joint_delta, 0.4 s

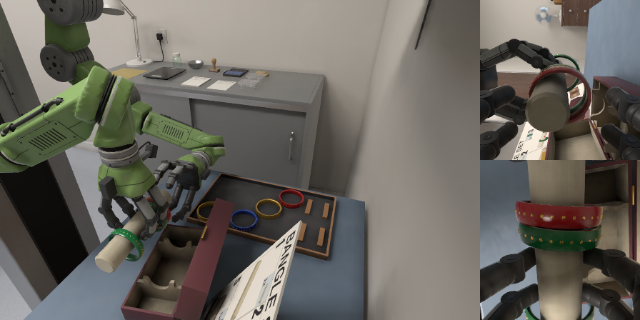R joints -13 -28 83 62 111 158 121, 440 -119 141, 0 -1 -100, 100 4 -1, 32, tips 18 -24 145, 18 24 145, -18 24 145, -18 -24 146. L joints 5 -24 64 33 127 -114 -69, 437 -22 125, 3 -100 1, 0 -1 -100, 78, tips 19 47 147, 18 -47 147, -18 -47 147, -18 47 147. Torso joints 740. Base. Camera 770 -428 536, -30 79 -53, 94 35 -1

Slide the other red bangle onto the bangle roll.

R501480539467541453306486t500529487i500456475m500457475r500540480 L595518532509430422594496t500499500i500501500m500501500r500499500 B500500500
